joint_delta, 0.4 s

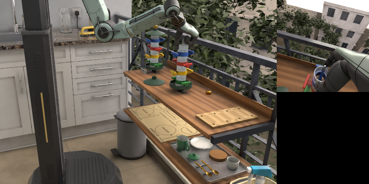R joints 25 16 101 34 -90 -14, 617 -81 252, -3 37 -93, 100 9 0, 31, tips 20 21 148, 20 89 150, 8 54 76, -13 52 68. Torso joints 783. Base. Camera 78 -1511 570, 19 91 -36, 98 -20 1

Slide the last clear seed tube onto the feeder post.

R500498498500503498503t500498500i500502500m500499500r500499500 B500500500
